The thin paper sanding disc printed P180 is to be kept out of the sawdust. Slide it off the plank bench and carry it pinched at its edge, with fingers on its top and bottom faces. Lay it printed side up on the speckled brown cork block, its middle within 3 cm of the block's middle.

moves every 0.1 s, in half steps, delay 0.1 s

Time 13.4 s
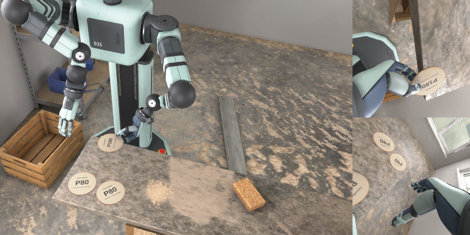C543 R422719472496598519471517406080t513490603i518589604m503590605r489590602e386623499 L459749487412518457484402492013t513474605i520448605m505448605r492466555e517673467

Lt500495500i500505500m500505500
L499500503t500495500i500505500m500505500
Lt500495500i500506500m500505500
Lt500495500i500506500m500505500
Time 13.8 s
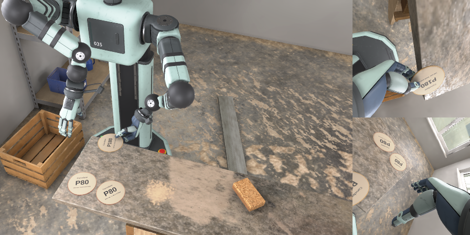C543 R422719472496598519471517406080t513490603i518589604m503590605r489590602e386623499 L458749487412517457484402492002t513468605i520454606m505454605r492466555e516673466

Lt500495500m500505500
Lt500496498i499502499m500501499
Lt501489495i498504497m499503497r500500498
Lt502484492i498507496m499505496
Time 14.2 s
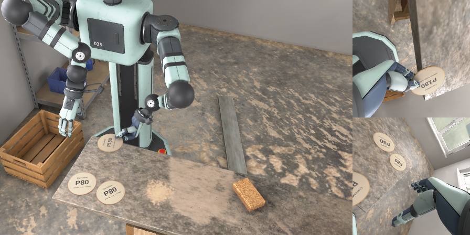C543 R422719472496598519471517406080t513490603i518589604m503590605r489590602e386623499 L458749487412517457484402492000t513468605i520457606m505456605r492466555e516673466

Lt502484493r500500497
Lt502485494m500506497
Lt502486495r500500498
Lr500500498
Lr500500498
L499498503
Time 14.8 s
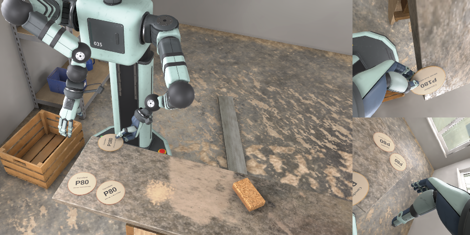C543 R422719472496598519471517406080t513490603i518589604m503590605r489590602e386623499 L458749487412518457484402492000t513466604i520456605m506456605r492466551e516673466

L500498504r500500498
hold
hold
Li498508497r500499498
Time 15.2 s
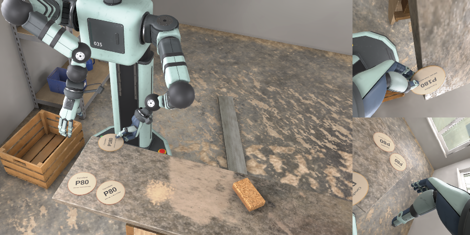C543 R422719472496598519471517406080t513490603i518589604m503590605r489590602e386623499 L458749488412518457484402492000t513466604i520456605m506455605r492466549e517673467

hold
L501492502
L503482501
L513466498m499507497r499499499
L530448492
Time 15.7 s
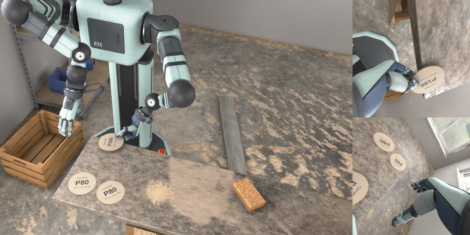C543 R422719472496598519471517406080t513490603i518589604m503590605r489590602e386623499 L459747487412518457484402492000t513466604i520456605m506455605r492465547e519669466

L542444486
L550456484e530430507
L552470483e487446493
L559474480e423470480
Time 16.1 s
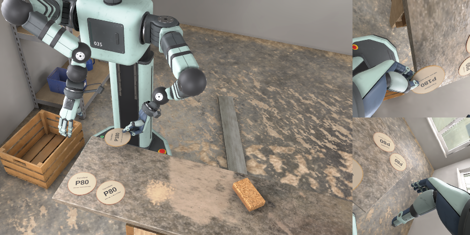C543 R422719472496598518471517406080t513490603i518589604m503590605r489590602e386623499 L469736484412518457484402492000t513466604i520456605m505456605r491464547e523655466

L573468471
L588468465498498501500e538428514
L599476466500494500500e586422538
L603482469500492500500e581428542
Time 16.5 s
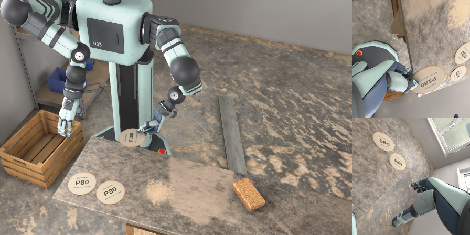C543 R421720472497598519471517406080t513490603i518589604m503590605r489590602e386623499 L486731477412517456484402492000t513466604i520456605m505456605r491464547e526642468

L599486466502494499500e558448540
L597488465501494497500e548456539
L596488464501492497500e541470533
L597488465500492500500e532486524
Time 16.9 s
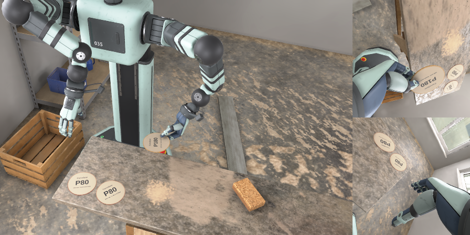C543 R422719472496598519471517406080t513490603i518589604m503590605r489590602e386623499 L509728469414518452484402491000t513466604i520456605m505456605r491464547e538632477

L597490465500492500500
L599492466501492497500
L598494464499494498500e546500535
L597496465499494498500e555506544
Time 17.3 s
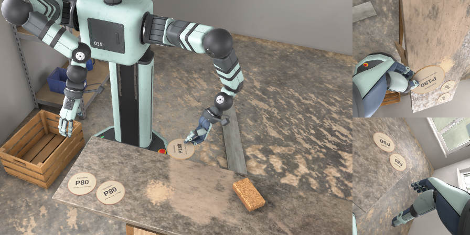C543 R422719472496598519471517406080t513490603i518589604m503590605r489590602e386623499 L531726460417519447484402490000t513466604i520456605m505456605r491464547e546631483

L598500464500492500500
L598502464502492499500
L597502465501492497500
L596504464499492498500
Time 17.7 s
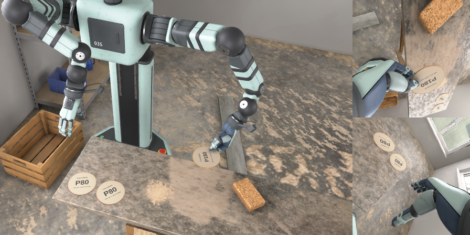C543 R422719472496598519471517406080t513490603i518589604m503590605r489590602e386623499 L553726452420520444485402488000t513466604i520456605m505456605r491464547e557637492

L596506464499492498500
L594508464499494498500
L584510467499494498500
L573508475499494498500
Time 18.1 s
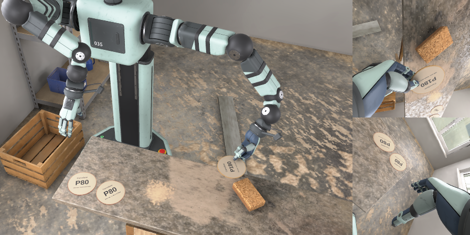C543 R422719472496598519471517406080t513490603i518589604m503590605r489590602e386623499 L574728444422520440485402487000t513466604i520456605m505456605r491464547e567652504

L550504484499494498500
L525500492
L507496496
hold
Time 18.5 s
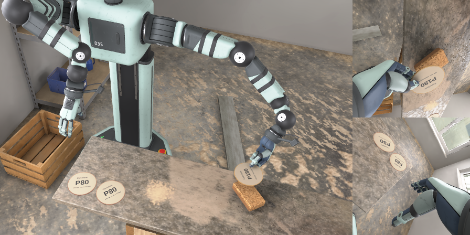C543 R422719472496598518471517406080t513490603i518589604m503590605r489590602e386623499 L584730440425520437484402487000t513466604i520456605m505456605r491464547e570658509

hold
hold
hold
hold
L493494504
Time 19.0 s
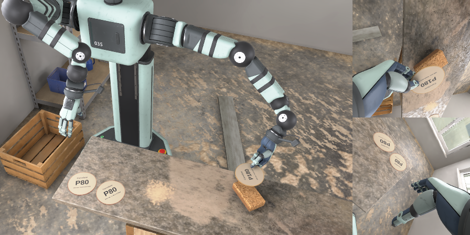C543 R422719472496598519471517406080t513490603i518589604m503590605r489590602e386623499 L584730440425520437484402487000t513466604i520456605m505456605r491464547e570658509

hold
L496494504
hold
hold
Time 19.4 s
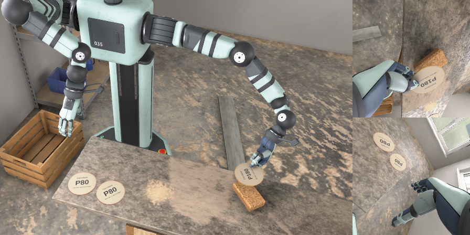C543 R422719472496598519471517406080t513490603i518589604m503590605r489590602e386623499 L584730440425520437484402487000t513466604i520456605m505456605r491464547e569657509

L500500496502500499500
L504504489503500496500
L507506487
L506506486503500496500
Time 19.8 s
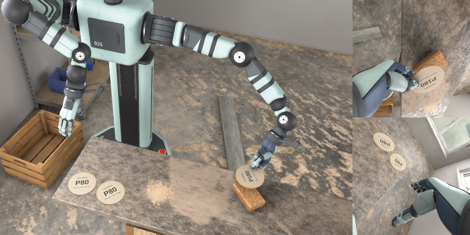C543 R422719472496598519471517406080t513490603i518589604m503590605r489590602e386623499 L585731438425522438483403486000t513466604i520456605m505456605r491464547e569658508

L506504486503500496500
L506502486503500496500
L505506488503500496500
L505506487502500495500
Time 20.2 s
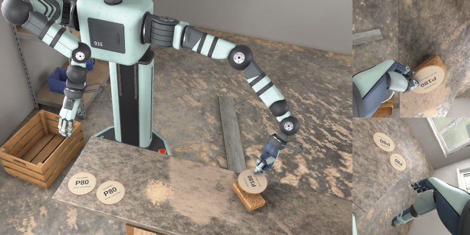C543 R422719472496598519471517406080t513490603i518589604m503590605r489590602e386623499 L587733434425526439480403484000t513466604i520456605m505456605r491464547e568661506

L504508489503498496500
L500514491503498496500
L501520497503500496500
L500516500503500496500
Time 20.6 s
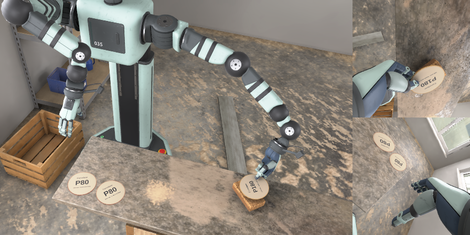C543 R422719472496598519471517406080t513490603i518589604m503590605r489590602e386623499 L588737432426529439478404481000t513466604i520456605m505456605r491464547e566666502

L499510503
L497502504501500497500
hold
hold
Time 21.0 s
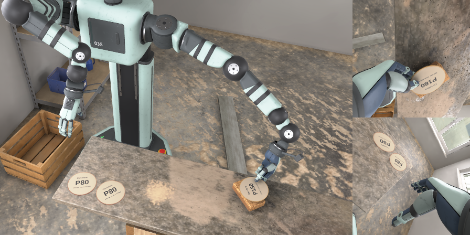C543 R422719472496598519471517406080t513490603i518589604m503590605r489590602e386623499 L588740432427531439476405480000t513466604i520456605m505456605r491464547e565668501

hold
L496498502498500501500t501491497i498505498m500504498
Lt500499500i500501500m500501500
Lt500501500i500499500m500499500
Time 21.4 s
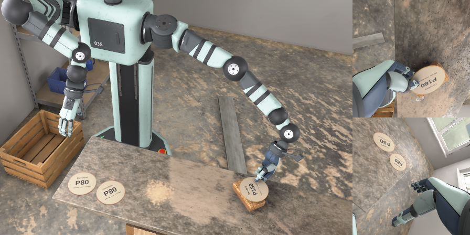C543 R422719472496598519471517406080t513490603i518589604m503590605r489590602e386623499 L588740432427530439477405481000t513467604i520456605m505456605r491464547e565668501

hold
Lt500500499i500499500m500499500
L497498504t500501500i500499500m500499500
Lt500504500i500496500m500496500
Lt500508500i500491500m500492500r500501503
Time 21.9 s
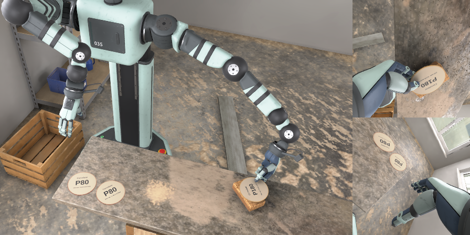C543 R422719472496598519471517406080t513490603i518589604m503590605r489590602e386623499 L589740432427531439477405480002t513468604i520454606m505454605r491464547e565669501

L500496509t500509500i500490500m500490500r500501504
L505496520r500500506
L514494533r501501505
L522490545r501501504
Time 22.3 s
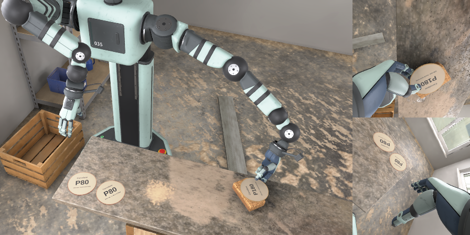C543 R422719472496598519471517406080t513490603i518589604m503590605r489590602e386623499 L590740434427530439477405481020t513477604i520445606m505444605r491465552e566668504

L523476547r500501503
L520460546r500500502
L518450545t500504500i500496500m500497500r500500501
L514442542t500506500i500494500m500494500
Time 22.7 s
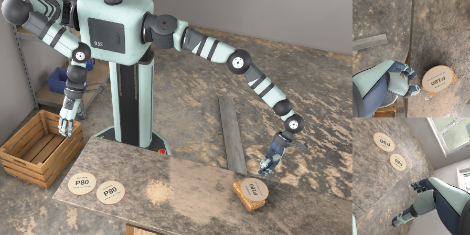C543 R422719472496598519471517406080t513490603i518589604m503590605r489590602e386623499 L596734443427530439477405481022t513478604i520444606m505443605r492466555e570663510

L509448536
L504464525
L498480514
hold
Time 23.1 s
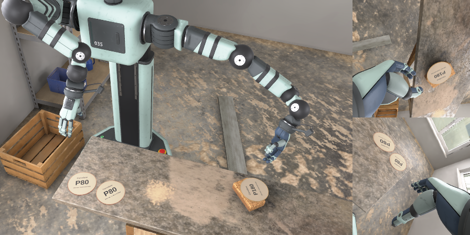C543 R422719472496598519471517406080t513490603i518589604m503590605r489590602e386623499 L598725449427530439476405481033t513483604i520438606m505437605r492466555e571663513

hold
hold
hold
hold
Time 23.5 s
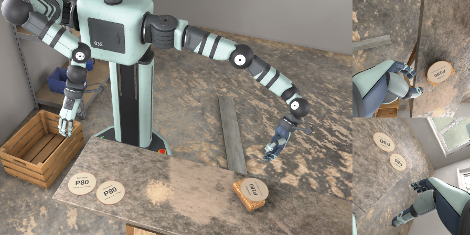C543 R422719472496598519471517406080t513490603i518589604m503590605r489590602e386623499 L598725450427530439477405481033t513484604i520438606m505437605r492466555e571662513

hold
hold
hold
L497496504
